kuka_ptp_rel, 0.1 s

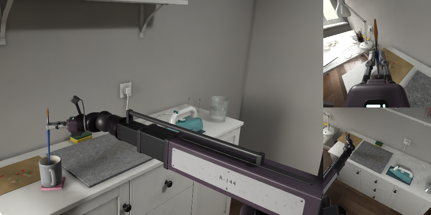R joints 41 98 83 84 -47 93, 741 -431 247, 99 10 -8, 10 -99 0, 8. Torso joints 566. Camera 367 547 660, -2 -95 -32, -100 1 3

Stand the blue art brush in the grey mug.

PTP_REL {A1 -0.65, A2 4.0, A3 4.0, A4 -5.48, A5 -0.21, A6 3.73}
GRIP(0.0)
